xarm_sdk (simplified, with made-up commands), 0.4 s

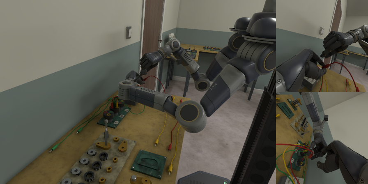R 546 -2 1031, 57 19 -80, 14 94 32, 8, tips 15 30 125, 16 64 126, 6 44 74, -10 41 66, -22 39 59. L 539 19 992, -34 -82 -45, -71 54 -45, 0, tips 15 -35 124, 16 -56 126, 7 -45 63, -10 -42 56, -22 -41 51. Base. Camera 268 914 1333, 28 -87 -40, -94 -33 6
right.set_servo_cartesian([545.6, -2.4, 1031.4, 158.3, 30.3, 159.9])
right.set_gripper_position(75)
right.move_thumb(15.2, 30.1, 124.6)
right.move_index(15.6, 63.5, 125.8)
right.move_middle(6.3, 43.6, 74.1)
right.move_ring(-9.9, 40.5, 65.8)
right.move_little(-21.6, 39.3, 59.5)
left.set_servo_cartesian([539.3, 18.9, 992.5, -135.1, -50.1, -164.8])
left.set_gripper_position(4)
left.move_thumb(14.8, -35.3, 124.1)
left.move_index(15.9, -56.1, 126.2)
left.move_middle(6.7, -45.3, 63.1)
left.move_ring(-10.3, -41.9, 56.1)
left.move_little(-21.9, -41.3, 50.7)
base.move(0.0, 0.0, 0.0)

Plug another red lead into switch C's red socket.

right.set_servo_cartesian([519.8, 5.4, 1013.8, 157.2, 32.3, 159.4])
right.set_gripper_position(73)
right.move_thumb(15.1, 30.0, 124.5)
right.move_index(16.0, 63.1, 125.9)
right.move_middle(6.3, 43.9, 73.7)
right.move_little(-21.2, 39.0, 59.2)
left.set_servo_cartesian([539.1, 19.2, 992.6, -135.1, -50.1, -164.7])
left.move_thumb(15.9, -47.8, 120.2)
left.move_index(18.2, -42.8, 121.3)
left.move_middle(6.6, -45.3, 63.1)
left.move_ring(-10.1, -41.6, 56.3)
left.move_little(-21.3, -40.9, 50.8)
base.move(0.0, 0.1, 0.0)
